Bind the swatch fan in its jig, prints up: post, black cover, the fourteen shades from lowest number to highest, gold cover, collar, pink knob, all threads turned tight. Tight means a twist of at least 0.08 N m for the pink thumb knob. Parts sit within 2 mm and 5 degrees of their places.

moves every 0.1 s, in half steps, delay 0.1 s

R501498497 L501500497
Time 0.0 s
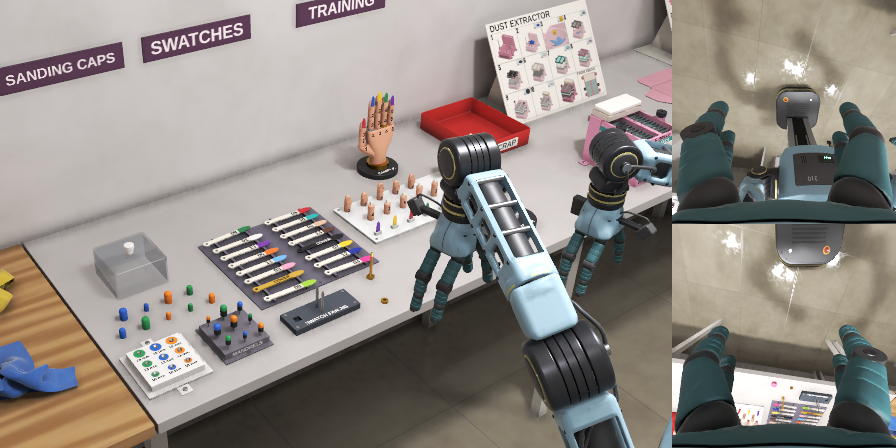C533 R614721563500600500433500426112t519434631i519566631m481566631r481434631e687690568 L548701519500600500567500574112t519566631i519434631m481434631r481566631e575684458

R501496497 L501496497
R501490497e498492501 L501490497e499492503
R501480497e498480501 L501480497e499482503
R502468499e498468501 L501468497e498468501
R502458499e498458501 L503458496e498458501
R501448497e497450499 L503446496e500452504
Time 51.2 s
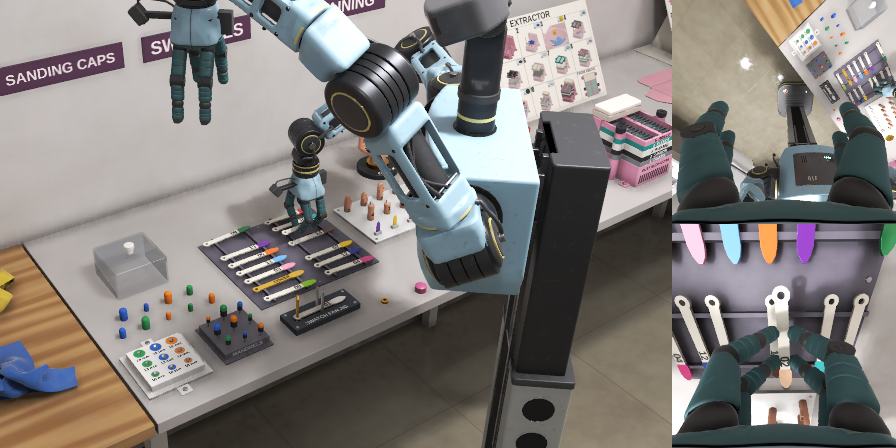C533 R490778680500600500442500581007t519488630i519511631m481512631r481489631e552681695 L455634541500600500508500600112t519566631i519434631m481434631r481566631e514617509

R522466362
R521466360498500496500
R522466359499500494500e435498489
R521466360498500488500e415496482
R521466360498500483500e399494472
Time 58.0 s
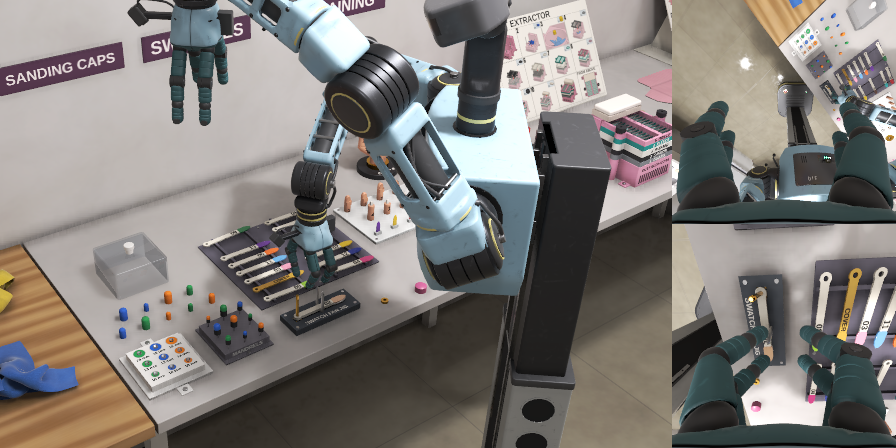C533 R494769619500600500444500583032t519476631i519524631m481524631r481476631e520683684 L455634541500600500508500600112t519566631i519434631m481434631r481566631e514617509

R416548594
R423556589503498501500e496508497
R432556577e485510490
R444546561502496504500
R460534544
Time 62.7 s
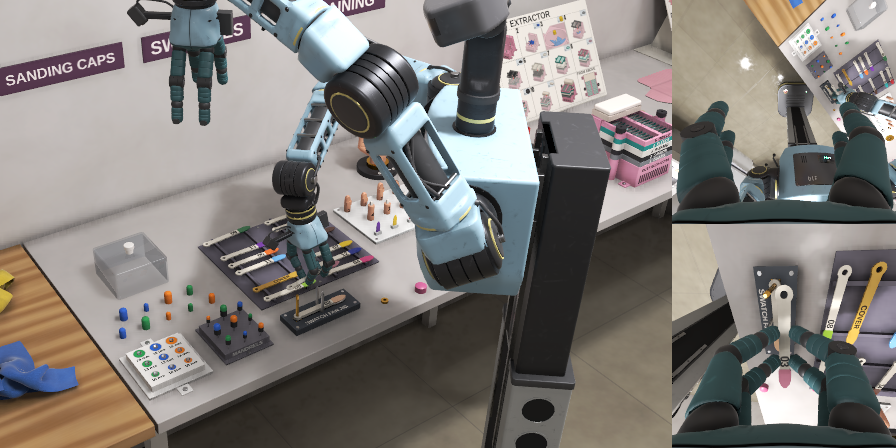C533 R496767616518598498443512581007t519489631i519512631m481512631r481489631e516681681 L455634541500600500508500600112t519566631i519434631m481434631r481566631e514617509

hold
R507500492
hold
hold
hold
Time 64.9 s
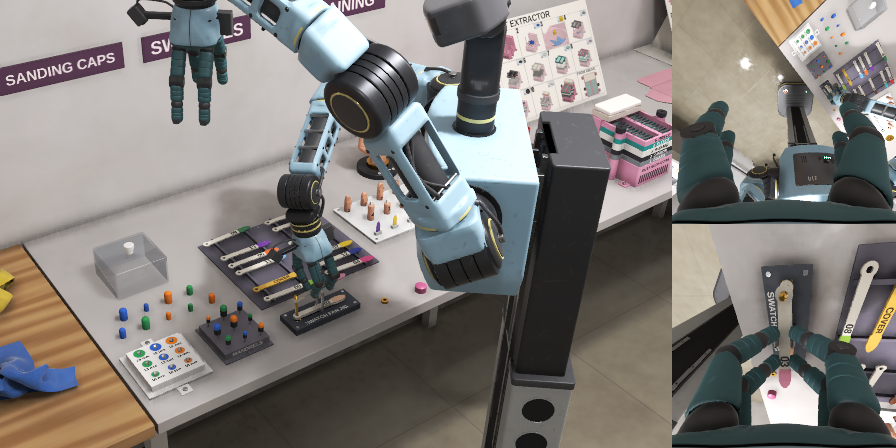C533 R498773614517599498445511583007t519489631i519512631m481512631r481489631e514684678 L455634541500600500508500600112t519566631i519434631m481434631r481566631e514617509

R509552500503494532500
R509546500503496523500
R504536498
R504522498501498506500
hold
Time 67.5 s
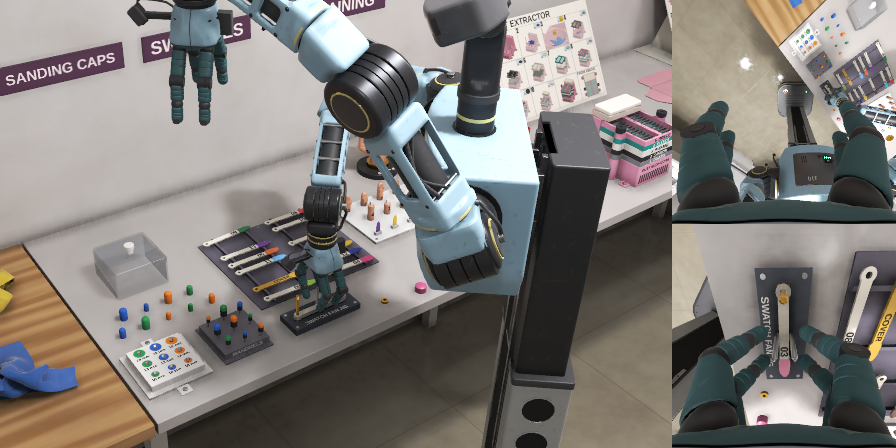C533 R499777614500600501442499582032t519476631i519524631m481524631r481476631e515687679 L455634541500600500508500600112t519566631i519434631m481434631r481566631e514617509

R531442576500504500500
R544478604
R549512619500504500500e650504565
R551542622e648512548
R550556620502504499500e638508533
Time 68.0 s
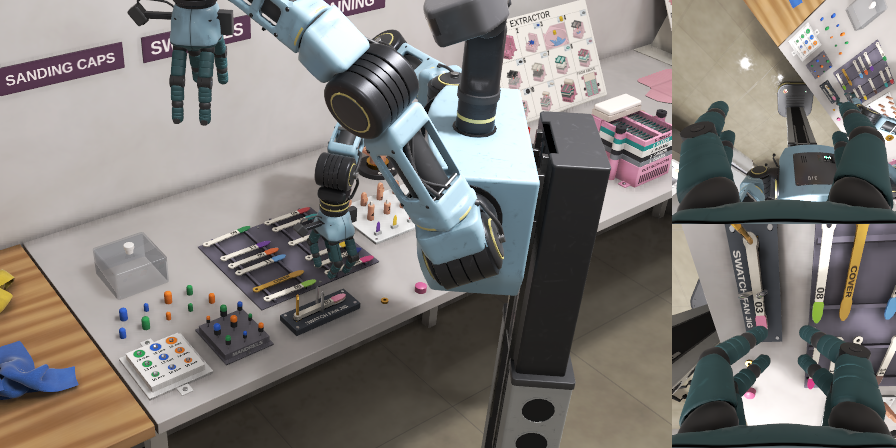C533 R506770631499600500444500583032t519476631i519524631m481524631r481476631e534682691 L455634541500600500508500600112t519566631i519434631m481434631r481566631e514617509

R546556607
R540550592502504499500
R529538568
R523526547
R512514527503502501500
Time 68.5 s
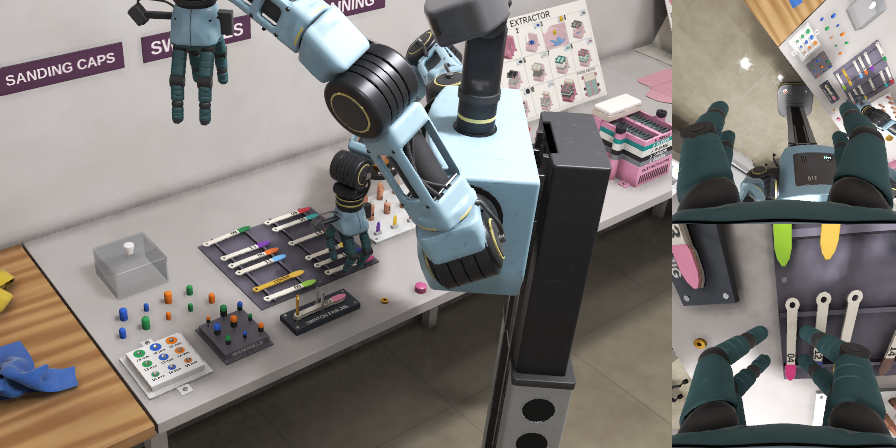C533 R514781650500600500446500584032t519476631i519524631m481524631r481476631e557682695 L455634541500600500508500600112t519566631i519434631m481434631r481566631e513617510

hold
hold
R502500499
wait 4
R501498497
hold
hold
R502506499t500505500i500494500m500495500r500505500
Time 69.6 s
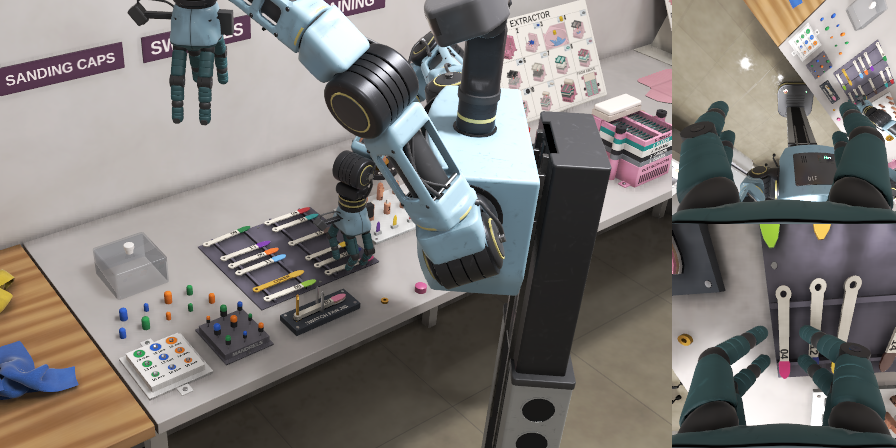C533 R515782653500600501447499585032t519476631i519524631m481524631r481476631e559682695 L455634541500600500508500600112t519566631i519434631m481434631r481566631e514617510

R503514501
R503520501i500494500m500495500r500505500
R502520499t500505500i500494500m500495500r500505500
R501514497i500494500m500495500r500505500
R502508499t500505500i500494500m500495500r500505500
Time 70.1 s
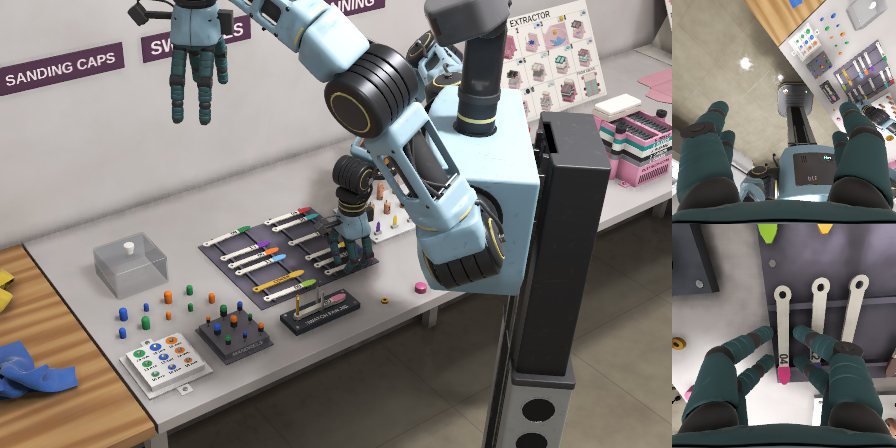C533 R515785653500600501447499584018t519482631i519516631m481518631r481482631e557682695 L455634541500600500508500600112t519566631i519434631m481434631r481566631e514617510

Rt500505500i500494500m500495500r500505500
Rt500505500i500494500m500495500r500505500
Rt500500501i500499500m500495500r500505500
R503498496t500501499i500497498m500498499r500502499
Rt500506498i500490496m500493497r500507497
Rt500510496i500485493m500487494r500513494
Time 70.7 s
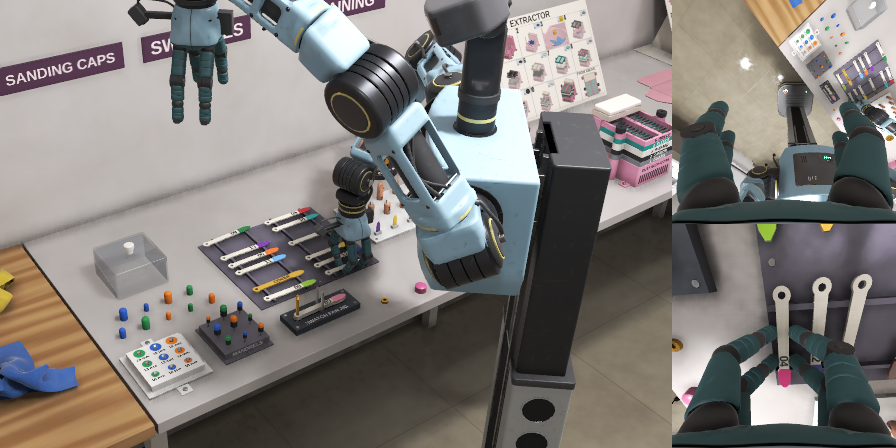C533 R515786653500600501447499585010t519486632i519512632m481513632r481487632e557683695 L455634541500600500508500600112t519566631i519434631m481434631r481566631e514617510

Rt500511495i500482492m500484492r500516492
R501496497m500485493
R501486497
R499472494r500515493
R494456480500498500500
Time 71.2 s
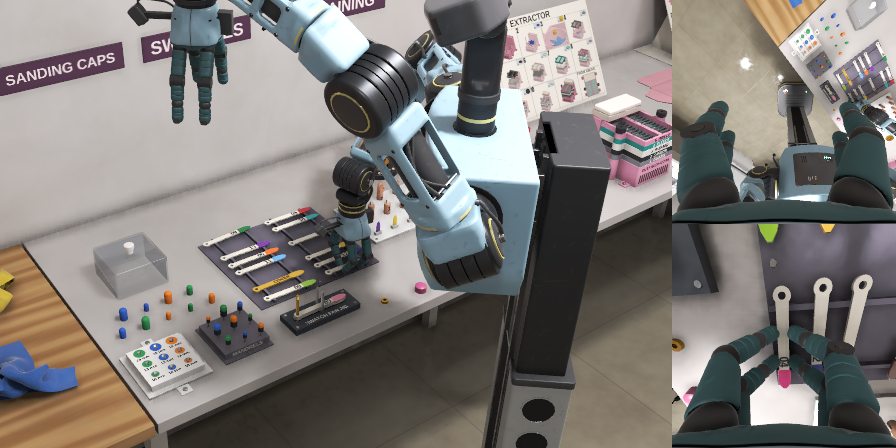C533 R515785653500600501447499585007t519488630i519511631m481511631r481489631e557683695 L455634541500600500508500600112t519566631i519434631m481434631r481566631e514617510

R487444464
R478440437500496496500
R467438416499496494500
R460438399498496488500
R455442390498496483500
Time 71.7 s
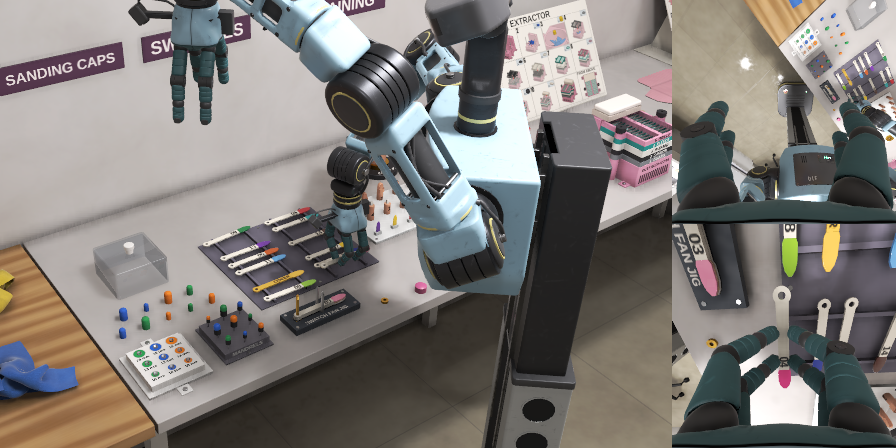C533 R511775645501600500445500584007t519488630i519511631m481511631r481489631e553682695 L455634541500600500508500600112t519566631i519434631m481434631r481566631e514617510

R455454386496496480500
R455472386495496478500
R461486396496496480500
R466496411496498484500
R476500433497498490500
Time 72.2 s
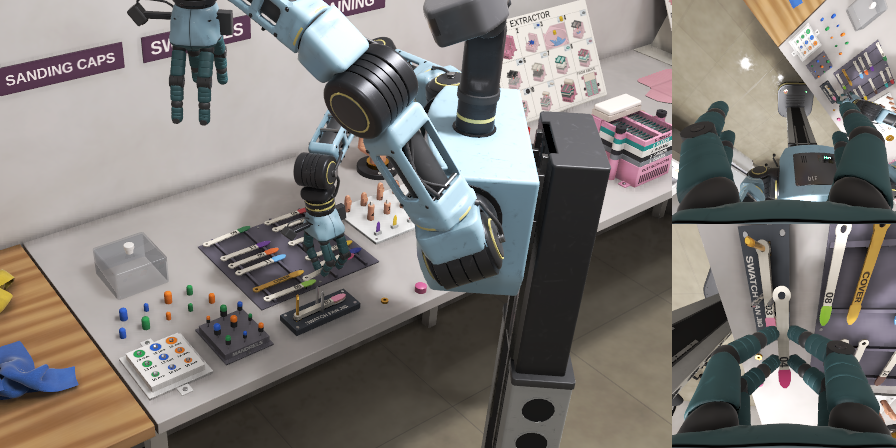C533 R502767623515599499444510582007t519488630i519511631m481511631r481489631e526685687 L455634541500600500508500600112t519566631i519434631m481434631r481566631e514617510

R484502452497498495500
R492502472
hold
hold
hold
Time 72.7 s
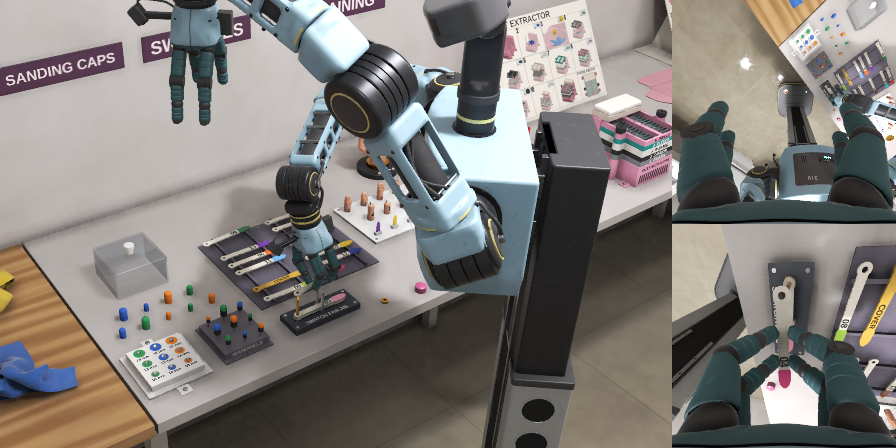C533 R498767613520598498443513581007t519488630i519511631m481511631r481489631e517687680 L455634541500600500508500600112t519566631i519434631m481434631r481566631e514617510

hold
hold
hold
R503500501
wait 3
R502500499500502500500
R501504502500504500500
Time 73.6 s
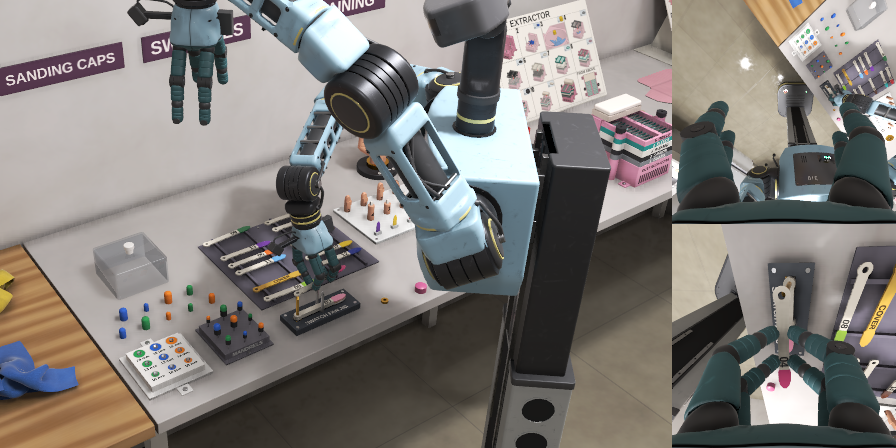C533 R498767614519598497443514581007t519488630i519511631m481511631r481489631e517687680 L455634541500600500508500600112t519566631i519434631m481434631r481566631e514617510

R501506502
R503506501
R504506500
R504504498
hold
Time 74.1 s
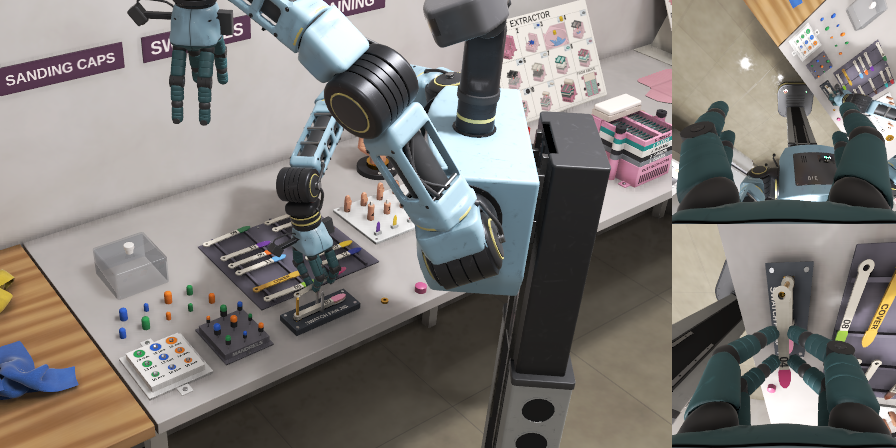C533 R498769614520598497444514582007t519488630i519511631m481511631r481489631e517688681 L455634541500600500508500600112t519566631i519434631m481434631r481566631e514617510

R502502499
R502500499
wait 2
R499502498502504499500
R498506496502508499500
R498512496503508501500
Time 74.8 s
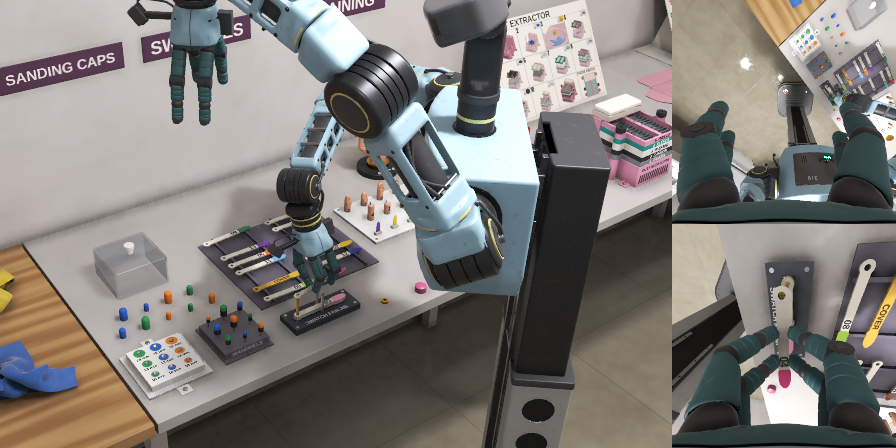C533 R498769614520598497445514582007t519488630i519511631m481511631r481489631e517688680 L455634541500600500508500600112t519566631i519434631m481434631r481566631e514617510

R501516497
R504528500502500512500
R507538501503496523500
R509546500504494529500
R511548499503494532500
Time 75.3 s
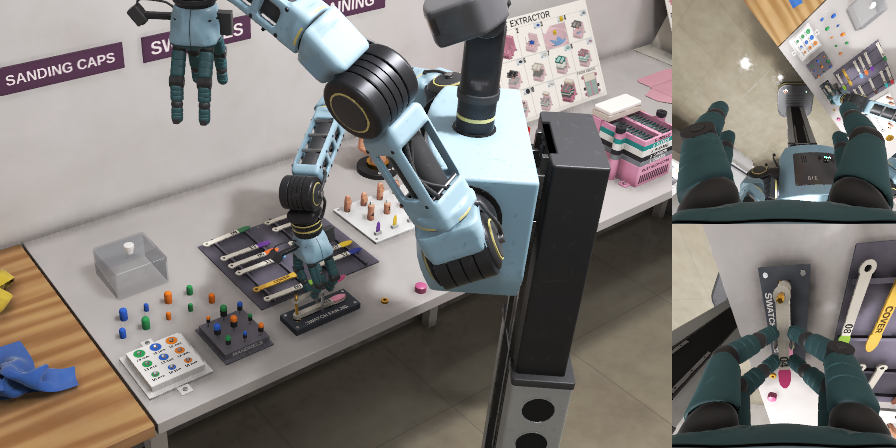C533 R498774614515599498446510584007t519488630i519510631m481511631r481489631e517690680 L455634541500600500508500600112t519566631i519434631m481434631r481566631e514617510

R508542498503496523500
R506534499
R504520498501498506500
R502510499
hold
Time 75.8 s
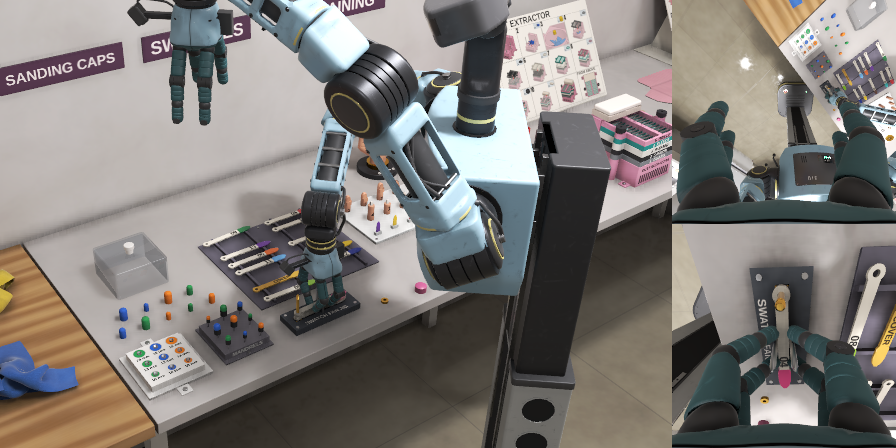C533 R499782614501600501443500582007t519488630i519510631m481511631r481488631e518694679 L455634541500600500508500600112t519566631i519434631m481434631r481566631e514617510

hold
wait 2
Rt500505498i500491496m500492497r500508497
Rt500499500i500499500m500501500r500501500
R502498499t500498500i500502500m500502500r500498500
Rt500496500i500504500m500504500r500496500
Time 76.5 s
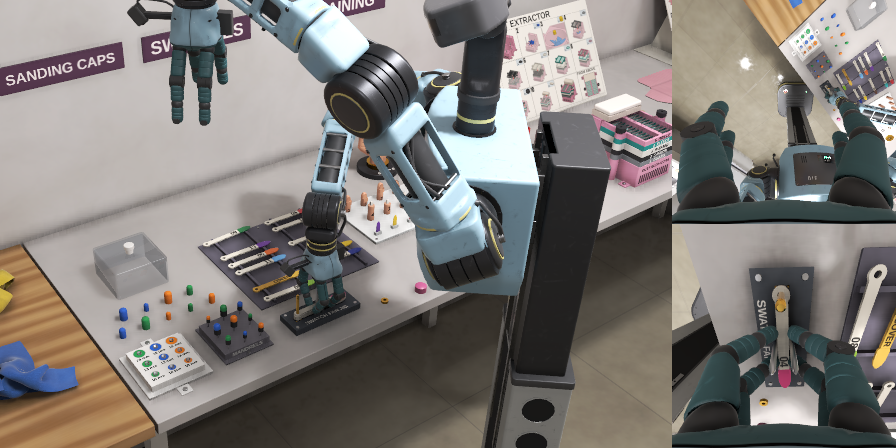C533 R499782614500600501443499582009t519486631i519511631m481513631r481488631e518694679 L455634541500600500508500600112t519566631i519434631m481434631r481566631e514617510

Rt500490500i500513499m500511500r500489500
Rt500490500i500513499r500489500
Rt500494500i500509500r500492500
hold
Rr500499500
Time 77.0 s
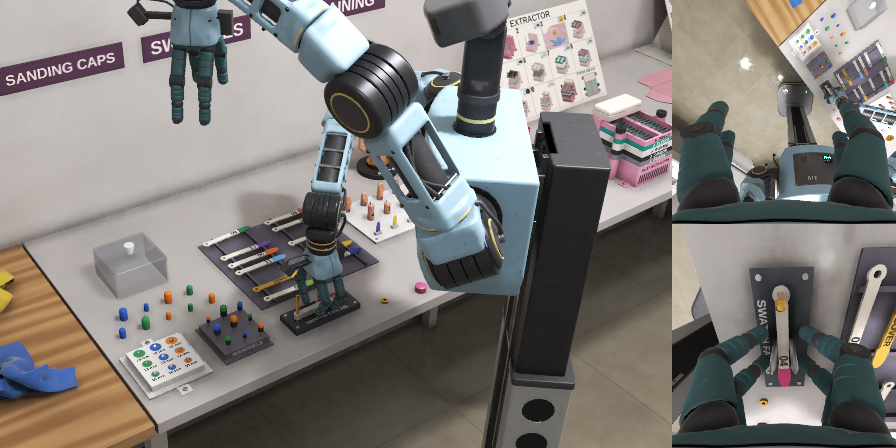C533 R499782614500600501443499582032t519476631i519524631m481524631r481476631e518694679 L455634541500600500508500600112t519566631i519434631m481434631r481566631e514617510

hold
R502492499
R502478499
R502456499
R501430502
R495424525
R487434561
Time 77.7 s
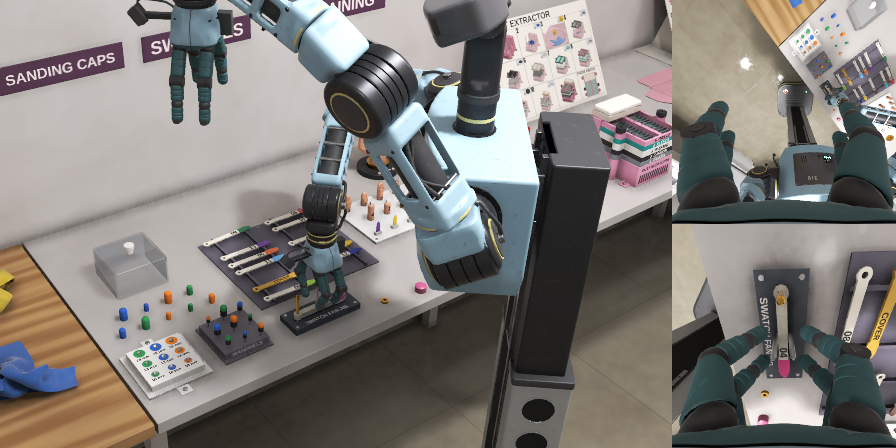C533 R499778614500600501443499582032t519476631i519524631m481524631r481476631e519691681 L455634541500600500508500600112t519566631i519434631m481434631r481566631e514617510

R479458597500498500500
R474484622
R471504633
R470518636
R469524637502498499500
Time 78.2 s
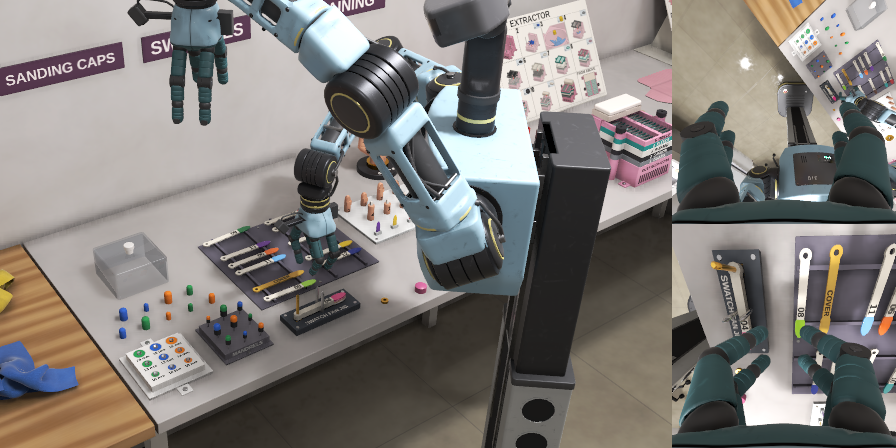C533 R495768630500600500442500582032t519476631i519524631m481524631r481476631e534684691 L455634541500600500508500600112t519566631i519434631m481434631r481566631e514617510

R469526637
R470526636
R470526636
R470526636
R470524636e504492503
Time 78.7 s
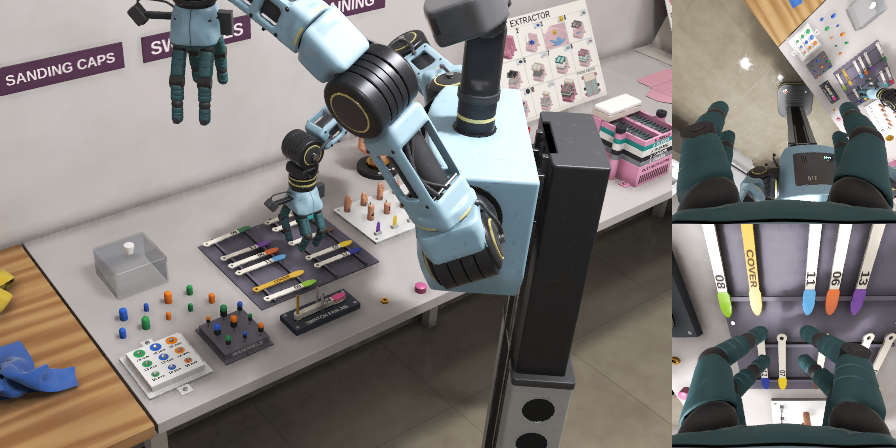C533 R488774661501600500442500581032t519476631i519524631m481524631r481476631e546682694 L455634541500600500508500600112t519566631i519434631m481434631r481566631e514617510

R470524636e497496499
R469524634e485500497
R472524626
R475520611
R481514587
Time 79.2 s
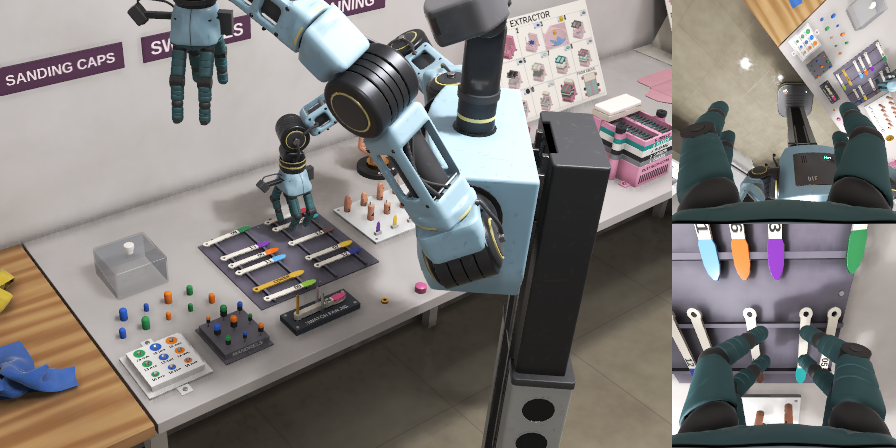C533 R482780688501600500442501581032t519476631i519524631m481524631r481476631e546682694 L455634541500600500508500600112t519566631i519434631m481434631r481566631e514617509

R485510562
R491506539
hold
hold
hold
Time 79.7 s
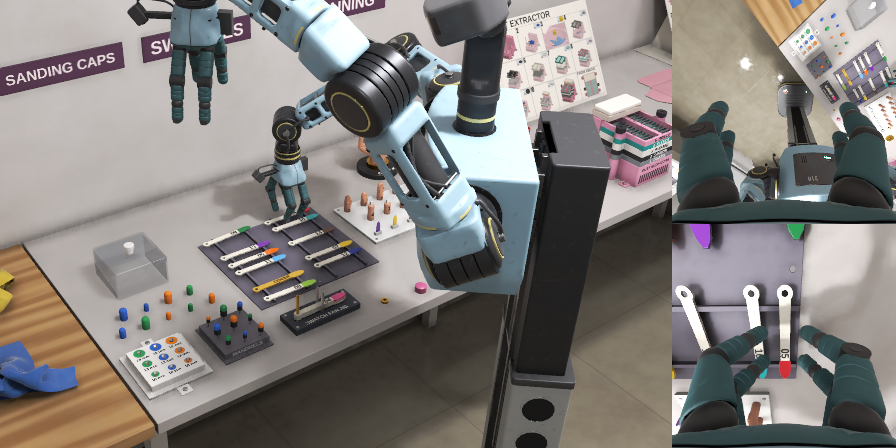C533 R479782702500600500442500581032t519476631i519524631m481524631r481476631e542684693 L455634541500600500508500600112t519566631i519434631m481434631r481566631e514617509

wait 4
R503498496
hold
hold
hold
R503506496t500504501i500495500m500495500r500505500
R504514495
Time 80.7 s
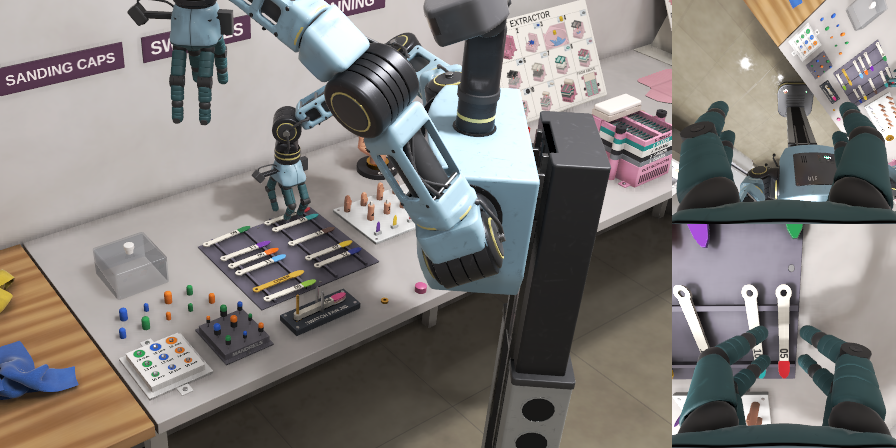C533 R479782702500600501442500581032t519476631i519524631m481524631r481476631e542684693 L455634541500600500508500600112t519566631i519434631m481434631r481566631e514617509

R504518495t500504500i500495500m500495500r500505500
R503518496t500506500i500495500m500495500r500505500
R501512497t500506500i500495500m500495500r500505500
R501508497t500505500i500495500m500495500r500505500
Rt500506500i500495500m500495500r500505500
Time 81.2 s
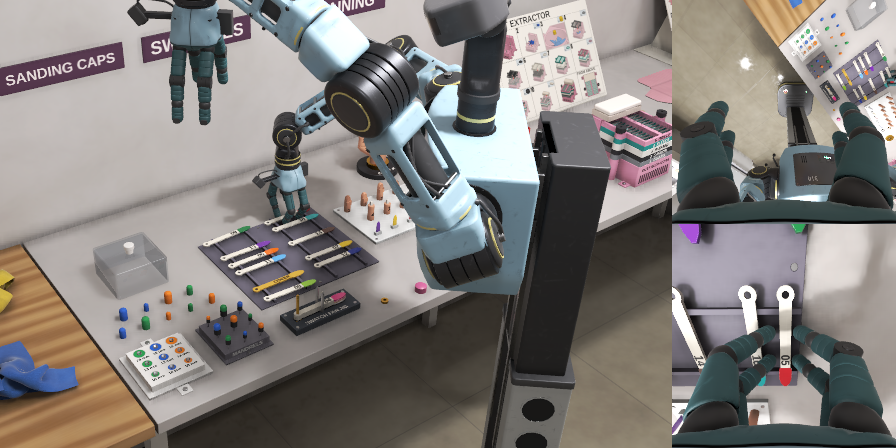C533 R479786701500600501442500581016t519485631i519517631m481516631r481484631e541685693 L455634541500600500508500600112t519566631i519434631m481434631r481566631e514617509

Rt500506500i500495500m500495500r500505500
Rt500505500i500495500m500495500r500505500
Rt500501499i500498499m500499499r500501499
R502498499t500505497i500491496m500493497r500507497
Rt500509495i500486493m500487494r500513494
